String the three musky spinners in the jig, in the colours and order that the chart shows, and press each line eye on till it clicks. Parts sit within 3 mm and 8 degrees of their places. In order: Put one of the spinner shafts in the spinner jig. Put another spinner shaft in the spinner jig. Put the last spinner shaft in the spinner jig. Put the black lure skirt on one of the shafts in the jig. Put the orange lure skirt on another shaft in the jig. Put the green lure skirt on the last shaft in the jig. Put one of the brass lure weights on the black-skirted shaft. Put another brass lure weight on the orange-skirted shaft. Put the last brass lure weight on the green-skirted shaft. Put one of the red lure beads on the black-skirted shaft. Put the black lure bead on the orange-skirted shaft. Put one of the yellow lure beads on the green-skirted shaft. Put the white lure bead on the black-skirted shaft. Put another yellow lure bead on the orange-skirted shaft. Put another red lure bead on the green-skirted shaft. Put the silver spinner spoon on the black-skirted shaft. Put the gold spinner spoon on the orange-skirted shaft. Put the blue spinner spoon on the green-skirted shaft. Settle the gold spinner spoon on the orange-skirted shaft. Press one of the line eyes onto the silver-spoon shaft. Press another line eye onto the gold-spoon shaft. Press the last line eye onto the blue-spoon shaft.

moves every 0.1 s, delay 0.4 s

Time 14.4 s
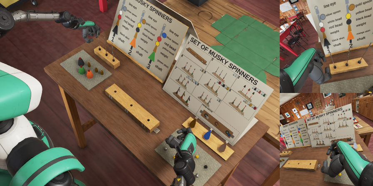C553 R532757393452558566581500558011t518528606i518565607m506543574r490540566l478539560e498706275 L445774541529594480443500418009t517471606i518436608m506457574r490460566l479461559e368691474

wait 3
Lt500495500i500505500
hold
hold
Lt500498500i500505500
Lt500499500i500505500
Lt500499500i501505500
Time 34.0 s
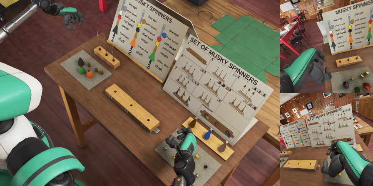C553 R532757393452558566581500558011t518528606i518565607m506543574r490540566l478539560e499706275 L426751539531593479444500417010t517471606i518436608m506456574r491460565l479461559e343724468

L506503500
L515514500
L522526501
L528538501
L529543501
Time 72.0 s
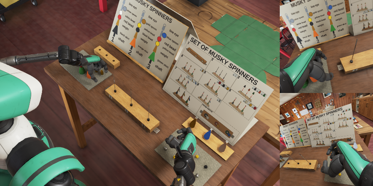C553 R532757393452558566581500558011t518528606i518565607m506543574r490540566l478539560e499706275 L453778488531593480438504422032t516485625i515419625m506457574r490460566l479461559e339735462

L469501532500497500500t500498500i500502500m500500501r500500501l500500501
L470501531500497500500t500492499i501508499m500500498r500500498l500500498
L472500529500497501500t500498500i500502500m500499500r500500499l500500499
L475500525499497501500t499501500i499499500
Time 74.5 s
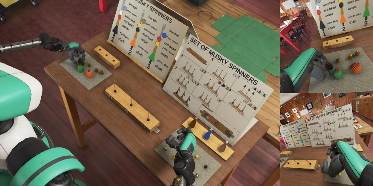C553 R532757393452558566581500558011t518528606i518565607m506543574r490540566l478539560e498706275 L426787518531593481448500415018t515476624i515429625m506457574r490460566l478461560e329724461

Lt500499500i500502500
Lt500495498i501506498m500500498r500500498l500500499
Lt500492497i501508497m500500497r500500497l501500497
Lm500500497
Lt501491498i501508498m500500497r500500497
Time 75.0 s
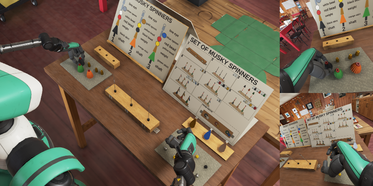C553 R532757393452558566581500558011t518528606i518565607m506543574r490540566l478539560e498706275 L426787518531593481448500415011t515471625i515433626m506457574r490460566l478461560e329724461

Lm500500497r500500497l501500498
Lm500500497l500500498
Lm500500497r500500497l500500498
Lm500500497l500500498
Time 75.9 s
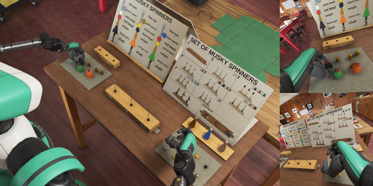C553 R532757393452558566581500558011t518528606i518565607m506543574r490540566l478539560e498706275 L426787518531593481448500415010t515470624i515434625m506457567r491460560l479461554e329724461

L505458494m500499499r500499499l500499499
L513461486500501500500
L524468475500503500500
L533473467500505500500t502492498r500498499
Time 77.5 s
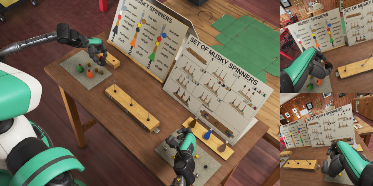C553 R532757393452558566581500558011t518528606i518565607m506543574r490540566l478539560e499706275 L461748480527593477436500424011t516470624i515434625m507455563r490457556l478458551e351730468

hold
hold
hold
L502500498
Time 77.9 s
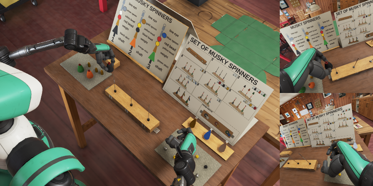C553 R532757393452558566581500558011t518528606i518565607m506543574r490540566l478539560e499706275 L468748473527593476434500425011t516470624i515434625m507455563r490457556l478458551e358733468

L503500497
L504500496
L504500496
L504500495
L504500495
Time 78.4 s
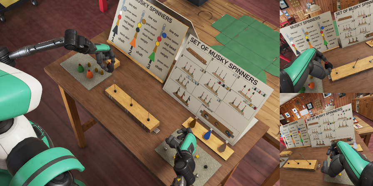C553 R532757393452558566581500558011t518528606i518565607m506543574r490540566l478539560e499706275 L468748472527593476434500425011t516470624i515434625m507455563r490457556l478458551e358733467

L504500495
L504500496
L504500496
L503502497
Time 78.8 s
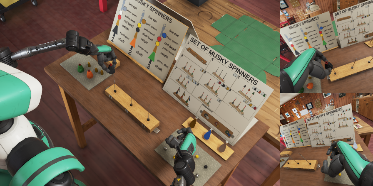C553 R532757393452558566581500558011t518528606i518565607m506543574r490540566l478539560e499706275 L470748471527593476434500425011t516470624i515434625m507455563r490457556l478458551e360734467

L502504499
L500505500
L500505500
L499506500t500492498
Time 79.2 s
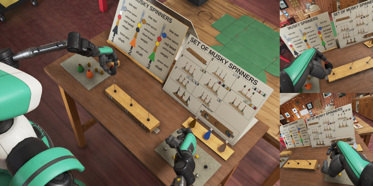C553 R532757393452558566581500558011t518528606i518565607m506543574r490540566l478539560e499706275 L472748469527593476434500425011t516470624i515434625m507455563r490457556l478458551e362734467

L500506500
L500505500
hold
hold
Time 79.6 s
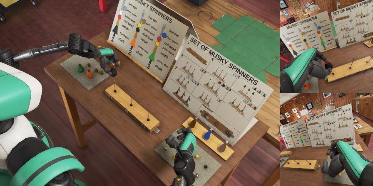C553 R532757393452558566581500558011t518528606i518565607m506543574r490540566l478539560e499706275 L472750469527593476434500425011t516470624i515434625m507455563r490457556l478458551e362735467

hold
hold
L500507500
L500516499
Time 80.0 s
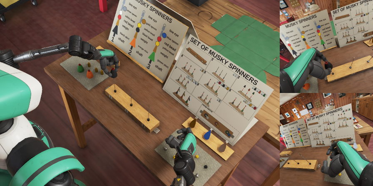C553 R532757393452558566581500558011t518528606i518565607m506543574r490540566l478539560e499706275 L472752469527593476433500425011t515470624i515434625m507455563r490457556l478458551e362736466

L499527499
L499532500e493507496
L500535500e494507496
L500535500
L500534500500499500500
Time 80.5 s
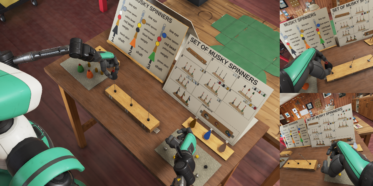C553 R532757393452558566581500558011t518528606i518565607m506543574r490540566l478539560e499706275 L472756468527593476433500425011t515470624i515434625m507455563r490457556l478458551e361737466

L500531500
L500523499
L500515499t501494499i501506499
Lt500498500i500502500
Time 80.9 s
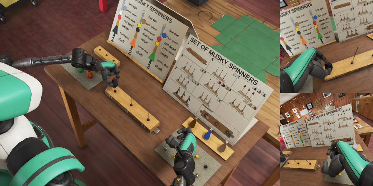C553 R532757393452558566581500558011t518528606i518565607m506543574r490540566l478539560e498706275 L472771468527593476433500425011t515470624i515434625m507455563r490457556l478458551e358740464

L500501500t500501500i500499500
Lt500501500i500499500
Lt500502500i500498500
Lt500502500i500498500
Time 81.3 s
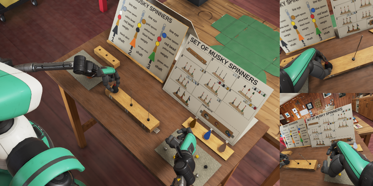C553 R532757393452558566581500558011t518528606i518565607m506543574r490540566l478539560e498706275 L472779468527593476434500425011t515470624i515434625m507455563r490457556l478458551e357743462

Lt500504500i500496500
Lt500505500i500497500m500501502r500501502l500501501
Lm500501506r500502504
Lm500502507r500503505l501502505
Lm500501507r500501506l501501504
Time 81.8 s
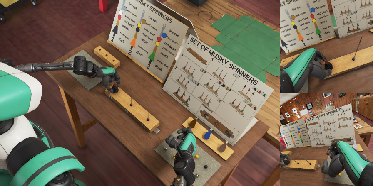C553 R532757393452558566581500558011t518528606i518565607m506543574r490540566l478539560e498706275 L472779468527593476434500425015t515473624i515431625m507455563r490457556l478458551e357743462

Lt500501500m500500506l501502504
Lm500500502r500500504l501501503
Lm500500502
Lm500500502r500500502l500500502
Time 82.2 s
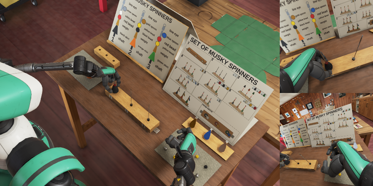C553 R532757393452558566581500558011t518528606i518565607m506543574r490540566l478539560e498706275 L472779468527593476434500425020t515477624i515429625m507457569r490459560l478460554e357743462

L500498500
L500491500r500500501
L500481500l500499501
L499466500
L499454500
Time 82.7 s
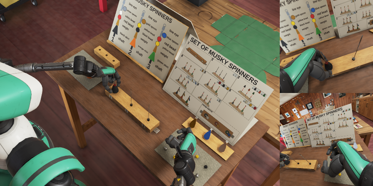C553 R532757393452558566581500558011t518528606i518565607m506543574r490540566l478539560e498706275 L472779468527593476434500425020t515478624i515429625m507457574r490459565l479462558e357743462

L500447500
L500449501e510482511
L498459502500499501500
L493472505500497501500
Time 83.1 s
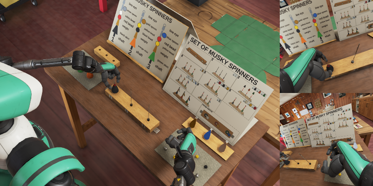C553 R532757393452558566581500558011t518528606i518565607m506543574r490540566l478539560e498706275 L472770468527593476434500425020t515478624i515429625m507457574r490460566l479461559e358741463

L484485511500492500500
L475492518500486500500
L469500522500483500500
L467505524500482500500
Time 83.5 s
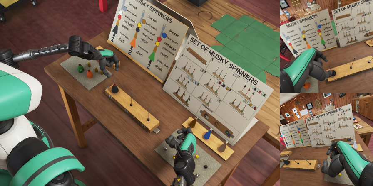C553 R532757393452558566581500558011t518528606i518565607m506543574r490540566l478539560e498706275 L471751469527593477435500424020t515478624i515429625m507457574r490460566l479461560e361735467

L471510521500483500500
L476514517500483500500
L477520516500482501500
L476525517500481501500
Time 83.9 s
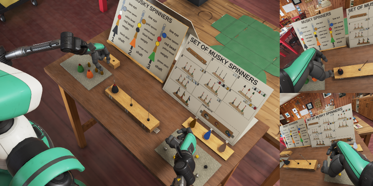C553 R532757393452558566581500558011t518528606i518565607m506543574r490540566l478539560e499706275 L461749477531593483451500413020t515478624i515428625m507457574r490460566l479461560e355732467

L475528518500480501500
L475528517500480500500
L479525514501481500500
L483522511501483501500e497503497
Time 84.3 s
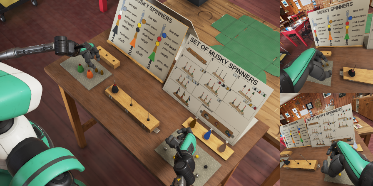C553 R532757393452558566581500558011t518528606i518565607m506543574r490540566l478539560e499706275 L451755485535593491474500403020t515478624i515428625m507457574r490460566l479461560e345731466

L485526511500484501500
L484530512500485500500
L486528509500488500500
L491519506500491500500
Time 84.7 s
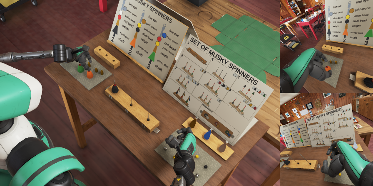C553 R532757393452558566581500558011t518528606i518565607m506543574r490540566l478539560e499706275 L442766492536593501502500400020t515478624i515428625m507457574r490460566l479461560e340732463

L496510503
L499503500500498500500
hold
hold
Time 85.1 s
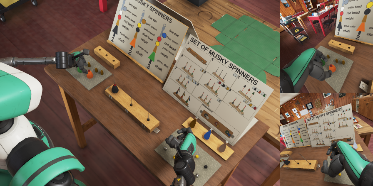C553 R532757393452558566581500558011t518528606i518565607m506543574r490540566l478539560e499706275 L436777496535593507520500402020t515478624i515428625m507457574r490460566l479461560e339734462

L503506500
L505512500
L507517500
L507517500
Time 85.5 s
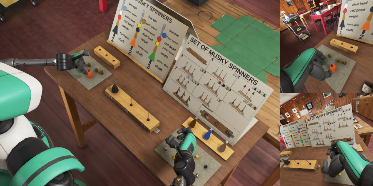C553 R532757393452558566581500558011t518528606i518565607m506543574r490540566l478539560e499706275 L436779497535593508524500403020t515478624i515428625m507457574r490460566l479461560e339736461

L506515500
L504510500
L501505501
hold
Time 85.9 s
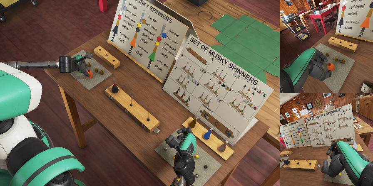C553 R532757393452558566581500558011t518528606i518565607m506543574r490540566l478539560e499706275 L438784497535593508523500403020t515478624i515428625m507457574r490460566l479461560e341738460

hold
Lt500497500i500502500
Lt500495500i500505500
hold
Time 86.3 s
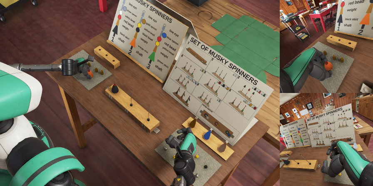C553 R532757393452558566581500558011t518528606i518565607m506543574r490540566l478539560e499706275 L439788497535593508523500403020t515478624i515428625m507457574r490460566l479461560e343741460

Lt500496500i500505500
Lt500496500i500505500
Lt500496500i500505500
Lt500497499i500503499
Lt501493498i501507498m500500497r500500498l500500498
Lt501492498i501508498r500500497
